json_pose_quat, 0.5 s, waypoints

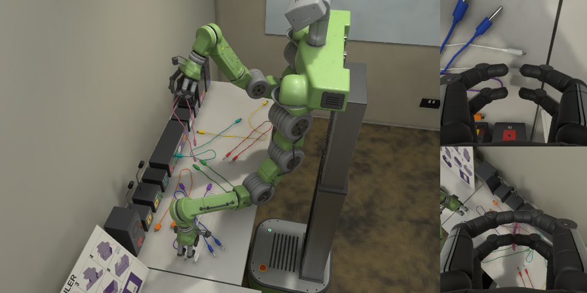R 520 99 1369, 44 44 -78, 69 -72 -1, 0, tips 18 -4 131, 18 5 131, -18 7 131, -18 -7 131. L 397 471 923, 0 0 -100, -1 100 0, 14, tips 18 15 131, 18 -15 130, -18 -15 131, -18 15 131. Base. Camera 42 1211 2249, 20 -69 -70, -97 -24 -4
{"right": {"position": [0.520, 0.099, 1.369], "rotation": [0.128, -0.877, -0.349, -0.303], "gripper": 0.000, "thumb": [0.018, -0.004, 0.131], "index": [0.018, 0.005, 0.131], "middle": [-0.018, 0.007, 0.131], "ring": [-0.018, -0.007, 0.131]}, "left": {"position": [0.397, 0.471, 0.923], "rotation": [0.000, -0.003, 1.000, -0.002], "gripper": 0.014, "thumb": [0.018, 0.015, 0.131], "index": [0.018, -0.015, 0.130], "middle": [-0.018, -0.015, 0.131], "ring": [-0.018, 0.015, 0.131]}, "base": [0.000, 0.000, 0.000]}

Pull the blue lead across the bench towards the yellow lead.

{"right": {"rotation": [0.132, -0.878, -0.353, -0.296], "thumb": [0.018, 0.013, 0.117], "index": [0.018, -0.021, 0.109], "middle": [-0.018, -0.018, 0.111], "ring": [-0.018, 0.019, 0.111]}, "left": {"position": [0.397, 0.471, 0.924], "rotation": [-0.004, -0.003, 1.000, -0.002], "gripper": 0.015, "thumb": [0.018, 0.016, 0.131], "ring": [-0.018, 0.016, 0.130]}, "base": [0.001, -0.001, 0.000]}
